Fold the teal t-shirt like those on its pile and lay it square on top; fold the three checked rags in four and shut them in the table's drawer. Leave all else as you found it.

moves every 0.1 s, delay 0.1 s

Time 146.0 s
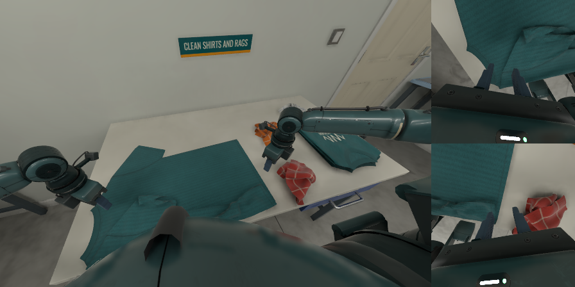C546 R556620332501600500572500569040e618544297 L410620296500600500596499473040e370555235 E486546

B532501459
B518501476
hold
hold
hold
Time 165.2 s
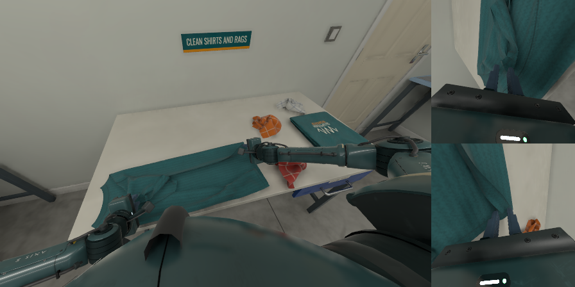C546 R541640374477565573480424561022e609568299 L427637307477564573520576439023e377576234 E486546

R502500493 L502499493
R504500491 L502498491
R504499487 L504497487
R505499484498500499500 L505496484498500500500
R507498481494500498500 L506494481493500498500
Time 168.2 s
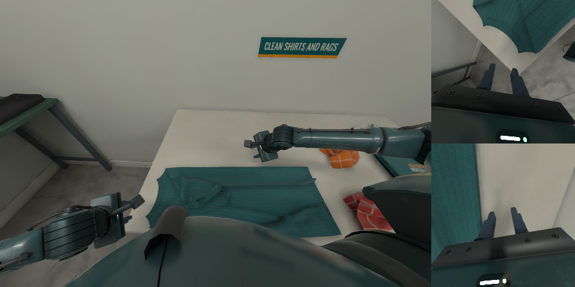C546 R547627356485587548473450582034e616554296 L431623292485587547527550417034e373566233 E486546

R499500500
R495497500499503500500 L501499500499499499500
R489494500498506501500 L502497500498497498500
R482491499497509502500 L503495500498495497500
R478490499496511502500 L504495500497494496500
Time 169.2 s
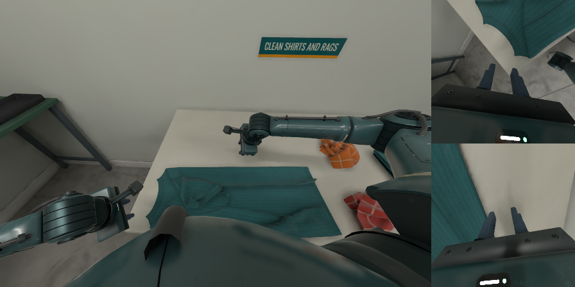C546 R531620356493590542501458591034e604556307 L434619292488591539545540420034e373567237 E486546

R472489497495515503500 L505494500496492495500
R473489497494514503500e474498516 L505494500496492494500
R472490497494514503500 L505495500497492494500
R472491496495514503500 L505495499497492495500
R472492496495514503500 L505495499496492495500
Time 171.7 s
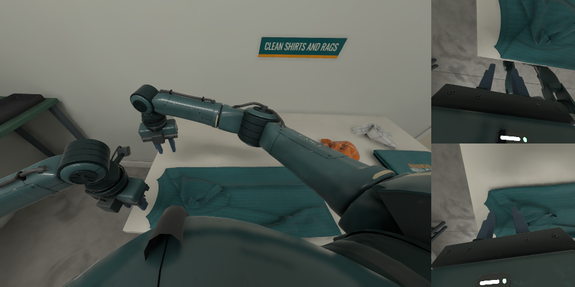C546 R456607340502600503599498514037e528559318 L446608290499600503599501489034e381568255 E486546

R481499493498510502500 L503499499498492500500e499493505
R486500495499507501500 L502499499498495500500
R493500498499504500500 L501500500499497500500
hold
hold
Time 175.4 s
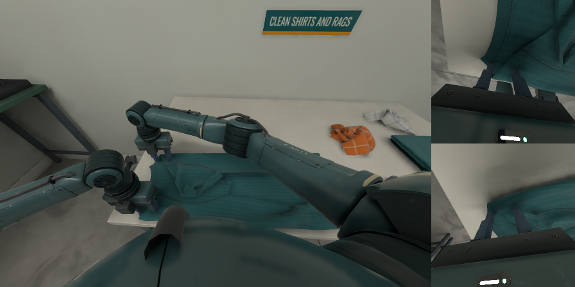C546 R451619340505600500600495499043e518563313 L449620292505600500600495499041e381571255 E486546

hold
L500500500
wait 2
R500501500 L500501500
R500503500 L500502500
R500504500 L500503500
R500504500 L500503500
R500504500 L500504500
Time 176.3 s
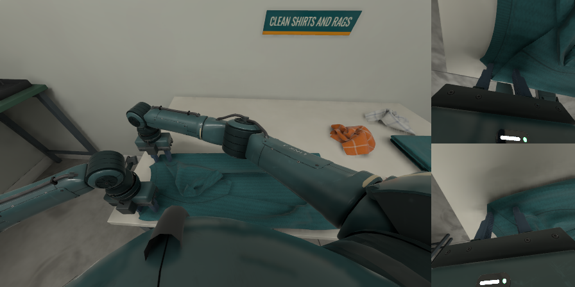C546 R451620340505600500600495499043e518563312 L449620292505600500600495499041e382571254 E486546

R500504500 L500504500
R499504500500500500497 L500504500
R499504500
R500504500500500500490
hold
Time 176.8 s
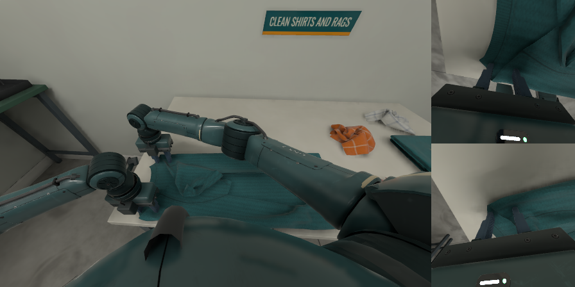C546 R451622340505600501600495499040e517564312 L449621292505600500600495499041e382572254 E486546

R501504500500500501503 L501503500500500499494
R502504500 L502503500
R503504500499500500495 L502503500499500499493
R504504500 L503504500499500500500
R503503501500500500490 L503503500499500500494
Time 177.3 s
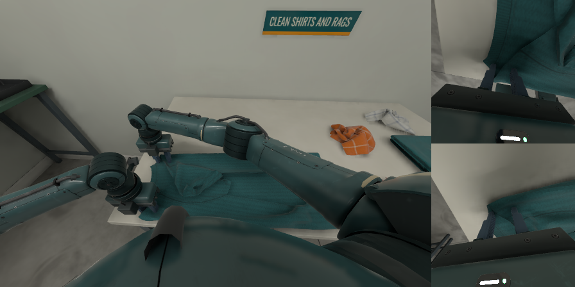C546 R451622340505600501600495499033e518564312 L450621293506600500600494499030e382572255 E486546

R503504501 L503503499
R503504500500500500495 L502503499500500500493
R504504500 L503503499
R503504500499500500493 L503504500499500500493
R504504501 L503504499
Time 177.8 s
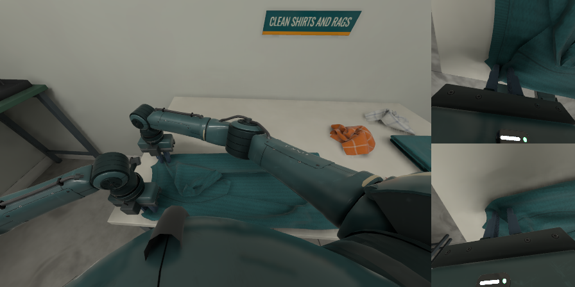C546 R453622340505600501600495500018e520565313 L451621293505600501600495499018e383572256 E486546

R504504501500500500494 L503503499499500500494
R505504500500501500494 L504503499500500500494
R504504500 L503504499
hold
hold
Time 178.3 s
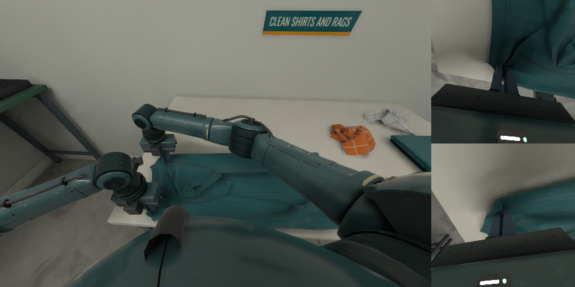C546 R454622340505600501600495499005e522565314 L453621293505600501600495499006e384573257 E486546

L501503499
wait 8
R502497501 L500497499
R503490501499500500500 L501490499
R504481501499500501495 L502482500499500501500
R505474500 L504476500
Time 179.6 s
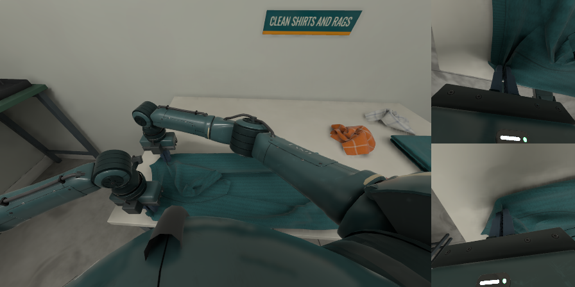C546 R455619340505600500600495499003e523565314 L453618292505600500600495499006e384572258 E486546

R508471500500500501500 L507473500500500502490
R510471500 L509471500e506484519
R513471500500499501500 L512471500e507476522
R515471500 L515472500499500501500e510473525
R518472500499500501500 L518472499499500501500e512469526
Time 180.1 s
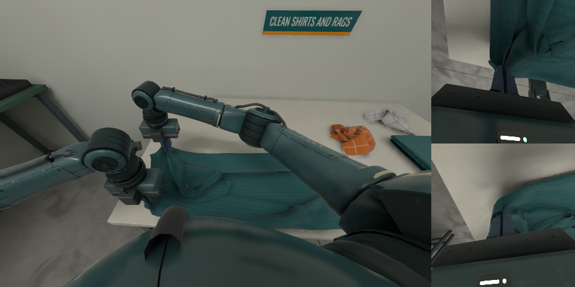C546 R460604340503600500600497500002e529560319 L458603292503600500600497499005e387565266 E486546

R520473500e522485510 L519473500500500501500e515466525
R522474500500500501500e525477511 L521474500500500501500e517467525
R522474500e526473510 L521474500500500501500e517467522
R522475500500500501500e526472508 L521475500500500502500e520471521
R521475500499500502500e525477506 L521476500e521471518
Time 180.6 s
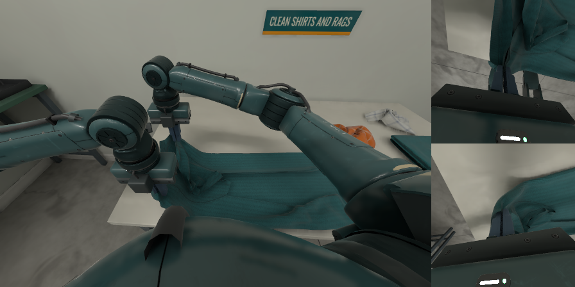C546 R471589339501600500600499500002e541551324 L469589292500600500600500499005e395548279 E486546

R521476500499500502500e524481504 L521476500500500502500e523469516
R522476500500500502500e525480503 L521476500500500502500e523473514
R523477500500500502500e525482501 L523477500499500502500e525474513
R523477500499500502500e525486500 L523478500500500502500e526470510
R524478500499500502500e526483499 L524478500500500502500e527470508
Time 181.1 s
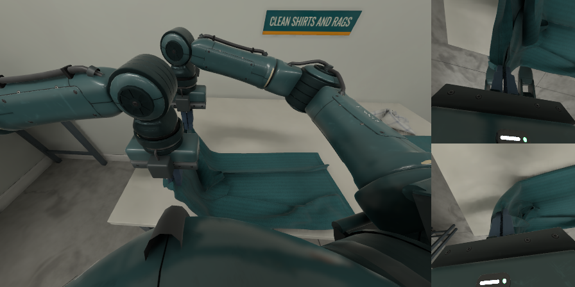C546 R483576339496600500600504500002e555539326 L481576292496600499600504500005e407533288 E486546

R525478500500500502500e528482497 L524479500500500502500
R524480500500500502500 L524480500500500502500
R522483500500500502500 L522482500500500502500e527480504
R518487500 L518487500500500502500e520475499
R513490500500500501500 L513491500e514481498
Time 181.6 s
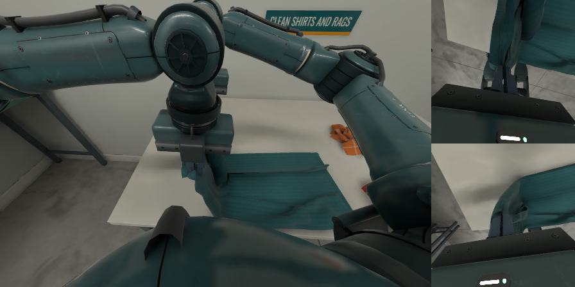C546 R495566339492600500600508500002e568533324 L493566292492600499600508500005e422520292 E486546

R507494500 L507495500
R502498501
hold
hold
hold
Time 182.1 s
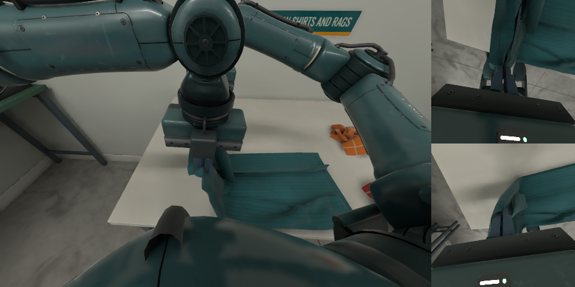C546 R498564339492600500600508500002e572532324 L496564292492600499600508499005e426515291 E486546

hold
hold
hold
hold
hold
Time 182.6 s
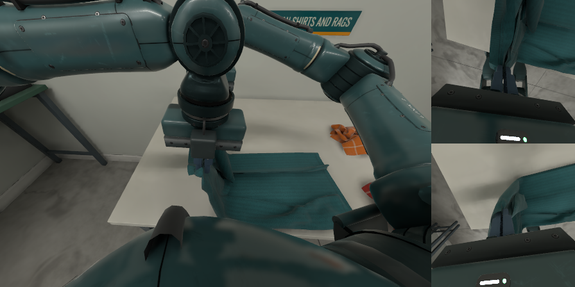C546 R498564339492600500600508500002e572532324 L496564292492600499600508499005e426515291 E486546

hold
hold
B499499500
B498495500
B497490500
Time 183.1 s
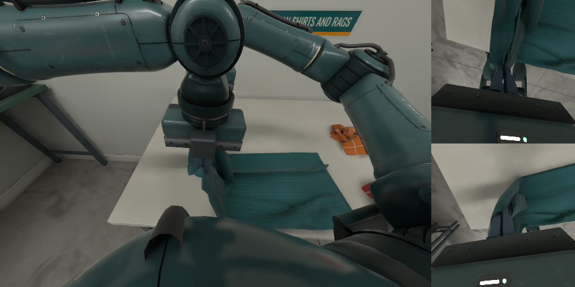C546 R498564339492600500600508500002e572532324 L496564292492600499600508499005e426515291 E486546

B496486500
B495481500
B493477500
B492473500
B491469500
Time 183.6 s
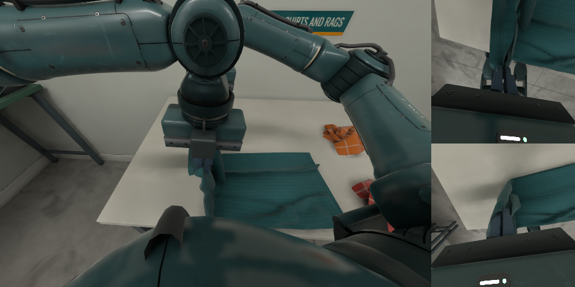C546 R498564339492600500600508500002e572532324 L496564292492600499600508499005e426515291 E486546

B490466500
B489465500
B489463500
L500499500 B489462501
B489462501
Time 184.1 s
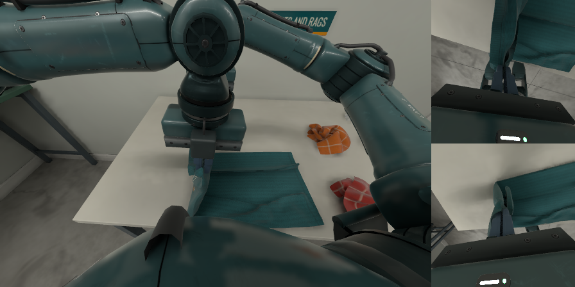C546 R498564339492600500600508500002e572532324 L496564292492600499600508499005e426515291 E486546

B489463500
B489464500
B490466500
B491468500
B492471500
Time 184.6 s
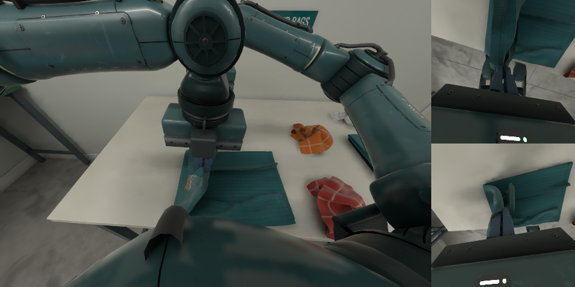C546 R498564339492600500600508500002e570532324 L496564292492600499600508499005e424515291 E486546

B492475500
B494479500
B495483500
B497488500
B498493500
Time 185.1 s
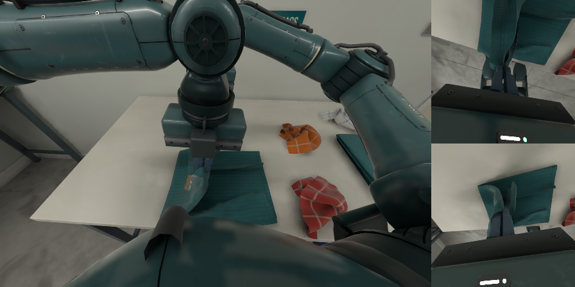C546 R498564339492600500600508500002e571532324 L496564292492600499600508499005e425515291 E486546

hold
hold
hold
hold
hold
hold
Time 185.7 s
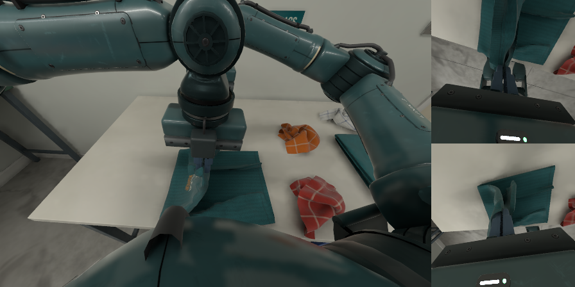C546 R498564339492600500600508500002e572532324 L496564292492600499600508499005e426515291 E486546

hold
hold
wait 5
R503502500500500502500 L503502501500500502500
R506504501500500504500 L506504501500500504500
R510506502500500506500 L510506502500500506500
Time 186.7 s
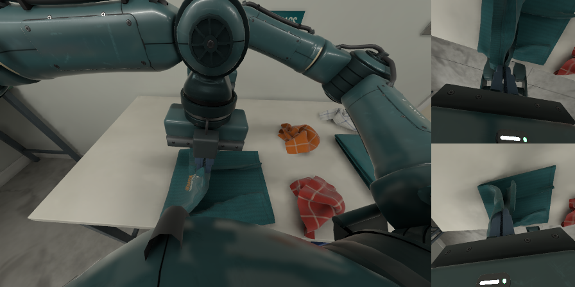C546 R499564339490600500600510500002e573533324 L497564292490599499599510499005e427515291 E486546

R512507502500500508500 L513507502501500508500
R514508503500501509500 L514508503501500509500e531490501
R515508503500501510500 L515509503500500510500e533485497
R514508503500500510500 L514509503500500509500e532489497
R513508502500500509500 L513508503500500508500
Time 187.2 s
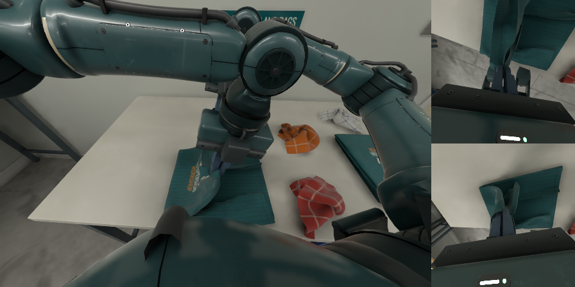C546 R505568341475597500597525499002e585538320 L504568293474597500597526499005e441511292 E486546

R510506502500500507500 L510506503501500507500
R507504501500500505500 L508504502501500505500e519495497
R504502501 L504502500e510493496
hold
hold
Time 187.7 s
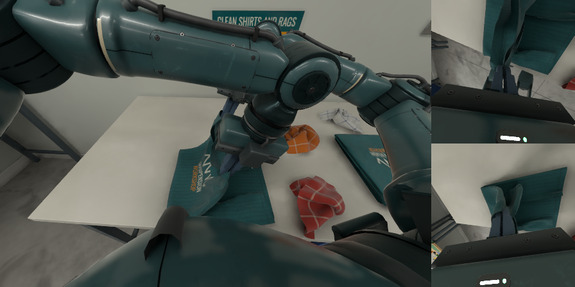C546 R510571342466594501594534499002e594543316 L508571294466594500594534500005e452509291 E486546

hold
hold
L500500500
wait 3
R499500500 B500499500
R498500500 L499500501 B499498500
R498500500 L498500501 B499498500
R497500501 L497500500 B499497500
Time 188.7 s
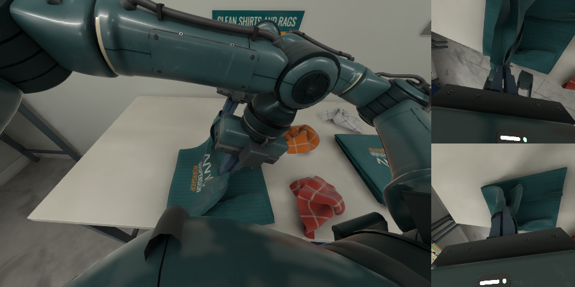C546 R509571341466594500594534499002e594543316 L508571294466594500594534500005e452509291 E486546

R496500501 L495500500 B498496500
R496500501 L495500501 B498496500
R495499501 L495500501 B498495500
R493499501 L494500501 B498494501
R493500501 L493500502 B497493501
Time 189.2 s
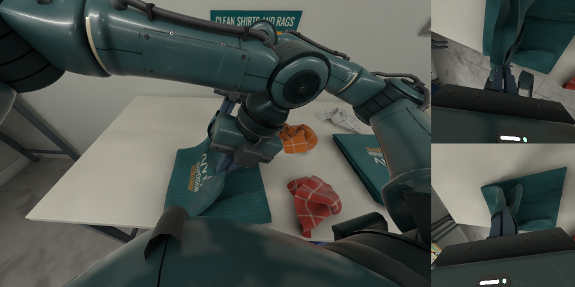C546 R507571342466594500594534499002e592543317 L505571295466594500594534500005e450509291 E486546

R493500501 L493500501 B496493500
R492500502 L491499501 B496492500
R491500502 L491499502500501501500 B496492500
R490500502 L490500502 B496491500
R490500501 L490500502 B496490500
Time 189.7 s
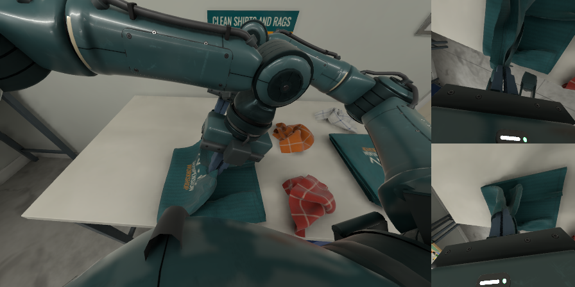C546 R503571343466594500594534499002e588543319 L501571295466594501594534499005e446509291 E486546

R489499501 L489500502 B496489501
R489500503 L489500502 B495489501
R488500503 L488500502 B495489501
R487499502 L487500502 B495488500
R487499502 L486500502 B494488500
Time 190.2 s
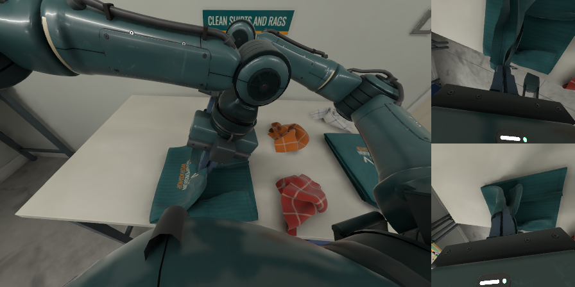C546 R498571344466594500594534499002e584542321 L496571296466594501594534499005e441509290 E486546

R487500502 L486500503 B494487501
R486500502 L486500502 B494486501
R485500503500501500500 L486500503 B494486501
R485501503 L486500503 B493486500
R484500502 L484499502 B493486500
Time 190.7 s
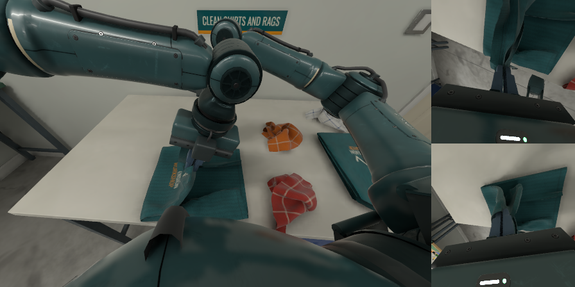C546 R490571345466594500594534499002e576542323 L488571298466594501594534499005e433509290 E486546

R484499503500500501500 L484499503 B493485501
R484500503e487497503 L484500503 B494484501
R484500503e486495502 L484500503 B494484501
R484500503 L484500503 B493484500
R483500502 L483500503 B492484500
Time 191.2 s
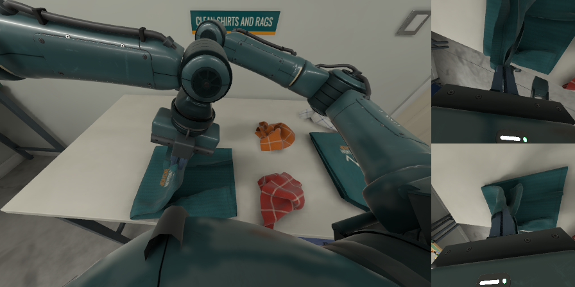C546 R482571347466594500594534498002e569541325 L480571299466594501594534499005e425509288 E486546

R483499503 L483500503500501500500 B493484501
R484499503 L483500503 B493484501
R483500503 L483500504 B493484501
R483500503 L483500503 B493484501
R483500503500501500500 L483500503 B493484501
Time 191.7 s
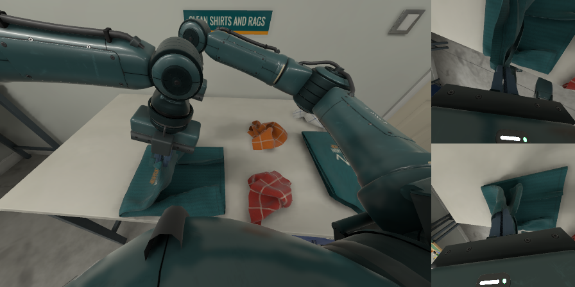C546 R472571348466594500594534498002e559540326 L470571301466594501594534498005e416510285 E486546

R483500504 L483500503 B492484500
R483500503 L483499503 B492484500
R483500502 L483499503 B493484501
R483500503 L483500503e487499491 B493484501
R484500504 L483501503 B493484501
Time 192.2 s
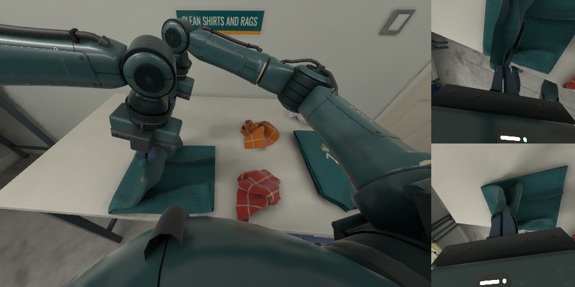C546 R463571350466594500594534498002e550539326 L461571303466594501594534498005e408512282 E486546

R485499503 L484500503 B493484500
R484499503 L485499503 B493484500
R484500503 L484500503 B493485501
R485500503 L484500503 B494486501
R485500503 L485500503 B494486501
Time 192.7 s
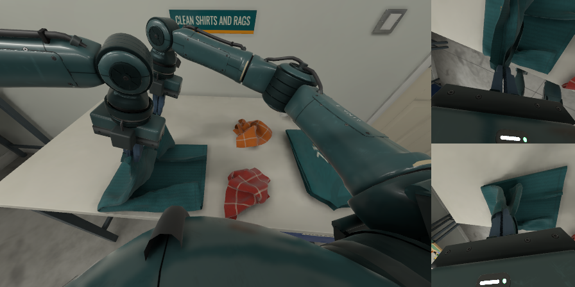C546 R455571352466594500594534498002e540538324 L452571305466594501594534498005e401512277 E486546

R485500503 L486500503 B494486500
R486500502 L486500503 B494486500
R486500502 L486499503500501500500 B494487501
R486500503 L487500503 B494487501
R487500503 L487500502 B494488501
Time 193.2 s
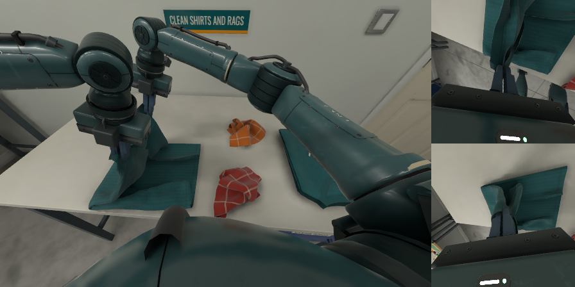C546 R447571353466594500594534498002e531537322 L444571306466594501594534497005e396514274 E486546

R488499502 L488500502 B495488500
R489500502 L489500502 B495489500
R489500502 L489500503 B495489500
R490500502 L490500502 B496490501
R490499502 L490499502 B496491501
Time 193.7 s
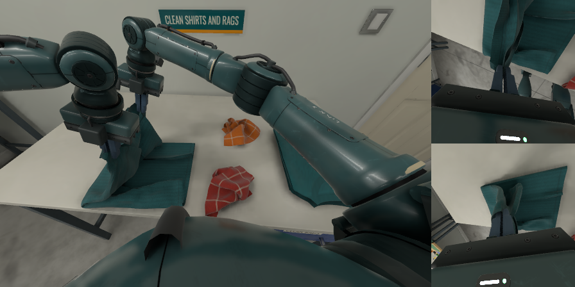C546 R441571355466594500594534498002e523535318 L438571308466594501594534497005e391515270 E486546

R491500502500501500500 L491500502 B496492500
R491500502 L491500501 B496492500
R492500502 L493500501 B497492500
R493500502 L493500502 B497493500
R494500501 L494500502 B497494500
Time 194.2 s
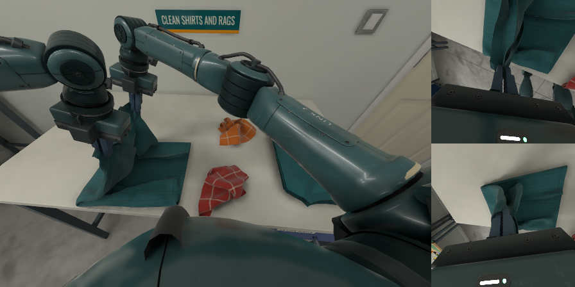C546 R436571356466594500594534497002e515534314 L433571308466594501594534497005e389516268 E486546

R494500501 L494500501 B498495501
R495500500 L495500500 B498496501
R496500501 L496500501 B498496500
R497500501 L497500500
R498499500 L498500500 B499498500
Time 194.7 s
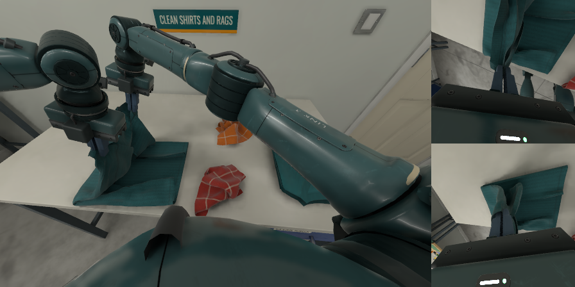C546 R433571356466594501594534497002e510532309 L431571309466594501594534497005e387517266 E486546

R498500501
L499500500 B500499500
L500499500
hold
hold
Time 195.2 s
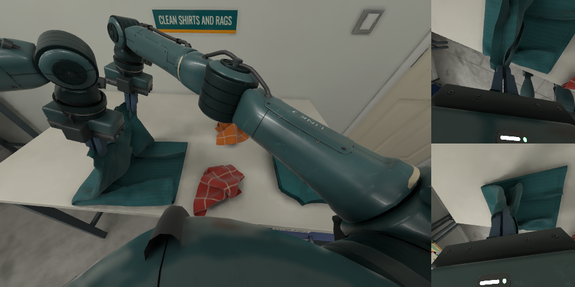C546 R433571356466594501594534497002e507532307 L430571309466594501594534497005e387517266 E486546

hold
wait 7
R502502501500500501500 L503503500500500501500
R506505500500500503500 L506506500500500503500e507494506
R510510500500500505500 L510510500500500505500e513489510
R513512500500500506500 L513511500500500505500e516491513
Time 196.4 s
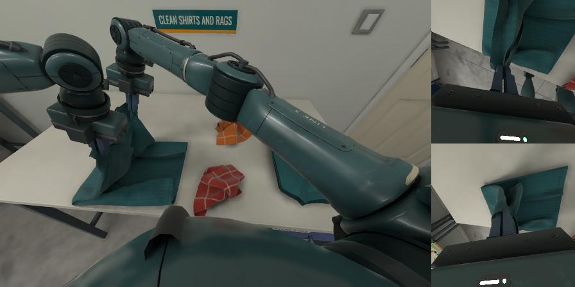C546 R433572357466594501594534497002e512534312 L431572309465594501594535497005e389516267 E486546

R514514499500500507500 L514514499500500506500
R514515499500500507500 L514515499500500507500
R515515499499500507500 L515516499500500507500
R515515500499500507500 L515515500501500507500e523496518
R514516500500499507500 L514516499501500507500e527491517
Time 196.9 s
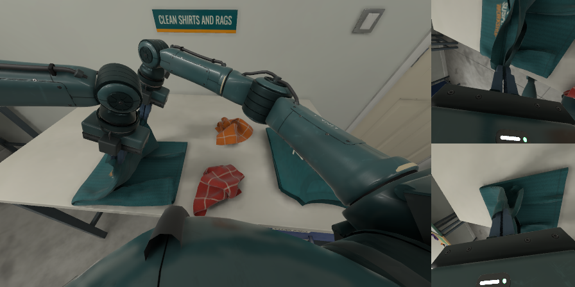C546 R441579356454589501589546497002e531545322 L438580309454589501589546497004e398514276 E486546

R514516499500499507500 L514516500500500507500e527495517
R514516499500500507500 L513516500500500506500
R514516500500500507500 L513516500500500506500
R514516500500500508500 L514516499500500507500
R514517500500500508500 L514516499500500508500
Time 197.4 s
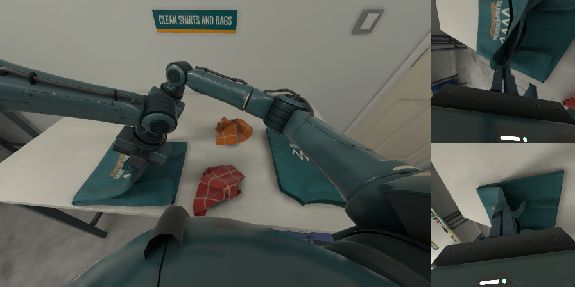C546 R448588356444583501583556497002e547555324 L445588309444583502583556497004e412514285 E486546

R513517500500500508500 L514517500501500508500
R513517500500500507500 L513517500501500507500
R512517500500500507500 L512517500500500507500
R512518500500500508500 L511518500500500508500
R511519500500500508500 L511518500500500508500
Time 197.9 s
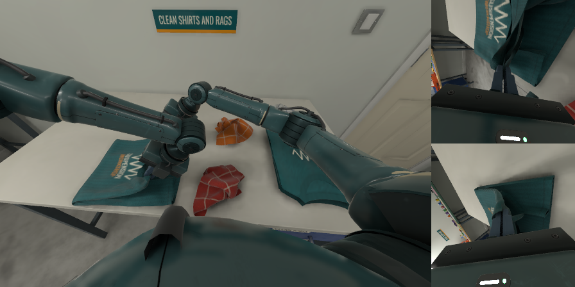C546 R455597356432574502574568498002e559566322 L453598308432573502573568498004e426521293 E486546

R510519500500500508500e518516492 L510518499500500508500
R508517500500500508500 L509518500501500507500
R507517501500500507500 L507517500501501506500
R505514500500500506500 L505513500500501505500
R504510500500501504500 L503510500500500504500
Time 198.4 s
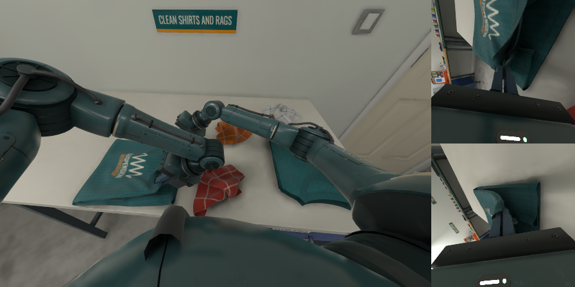C546 R460606355423564502564577498002e568575317 L458606308423564502564577498004e439530297 E486546

R502505500 L502505500e510503501
L501502499500500501500
hold
L500500500
hold
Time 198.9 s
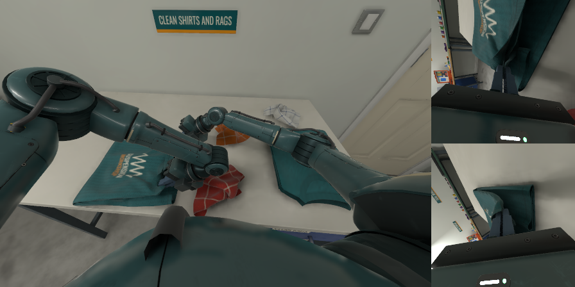C546 R461610356420561502560580498002e569578316 L459610308420560502560580498004e443532298 E486546

R500500500
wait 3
R504502500500500501500 L501502497500500501500
R508504501500500502500 L503505494500500502500
R511506501500500503500 L504506493500500503500
R511505501500500503500 L503505494
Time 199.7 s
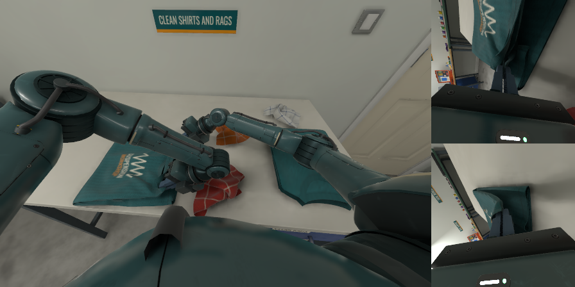C546 R463611356419559502559581498002e571579315 L460611307419559502559581498004e444533298 E486546

L502503495500500501500
R502501500 L500501498500500501500
hold
L500500500
hold
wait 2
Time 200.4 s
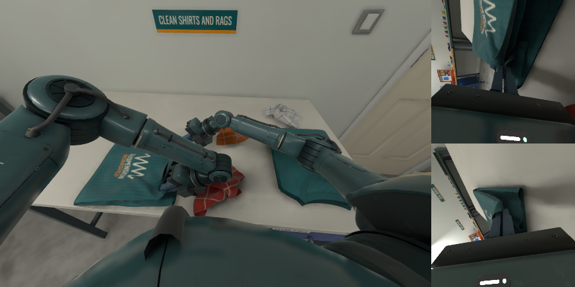C546 R466612356418558502558582498002e573580313 L460612305418558502557582498004e446535298 E486546

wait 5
R501500500500500500513 L501500500500500500510
R503500500500500500526 L503500500500500500524
R505499500 L505500500
R506499500500500500515 L506499500500500500514
R507499500 L507498500
R509498500 L509498500
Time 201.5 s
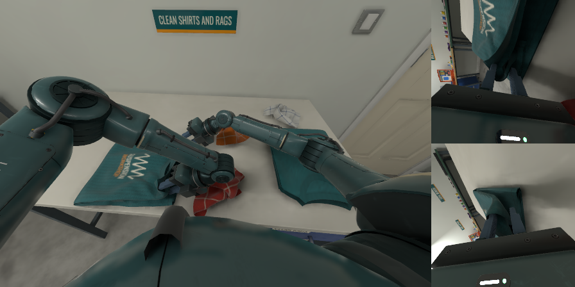C546 R468612356418558503558582498030e575580313 L462612305418558502558582498029e447535298 E486546

R513498500500499496500 L513498500500500496500
R516497499500499492500 L517497499500500492500
R519494499500500488500 L520494499500500488500
R522491499500500485500 L522491499499500485500
R522486500500500483500 L521485500499500483500
